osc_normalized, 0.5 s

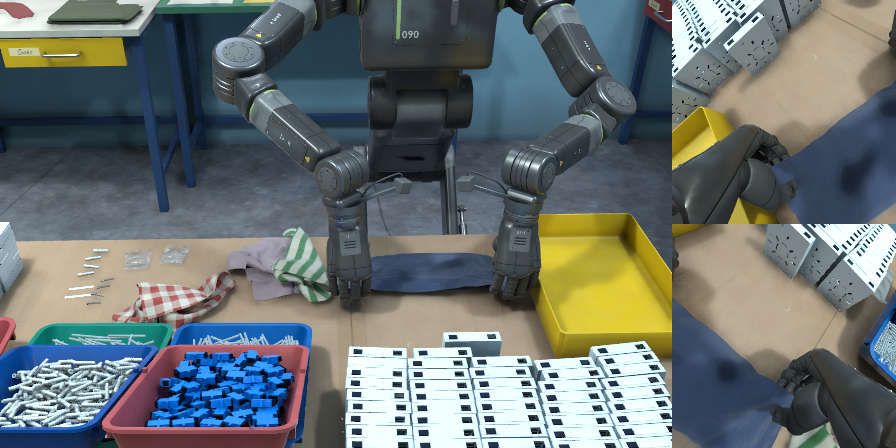R 524 -170 28, -44 3 -90, 89 9 -44, 22, tips 15 28 124, 21 65 125, 4 65 125, -13 66 122, -27 68 109. L 527 81 30, -44 -3 -90, -89 10 44, 22, tips 15 -28 124, 21 -66 125, 4 -65 125, -13 -66 122, -28 -68 109. Base. Camera 1562 -225 808, -85 1 -53, 2 100 -1

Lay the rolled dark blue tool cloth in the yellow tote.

[0.126, 0.002, 0.007, 0.000, 0.000, 0.000, 0.46, 0.001, -0.011, 0.000, 0.000, 0.006, 0.000, 0.000, 0.006, 0.000, 0.000, 0.006, 0.000, 0.002, 0.011, 0.000, 0.119, -0.001, 0.008, 0.000, 0.000, 0.000, 0.46, -0.003, 0.010, 0.002, 0.000, -0.010, 0.002, 0.000, -0.006, 0.000, 0.000, 0.000, 0.000, 0.000, -0.006, 0.000, 0.000, 0.000, 0.000]
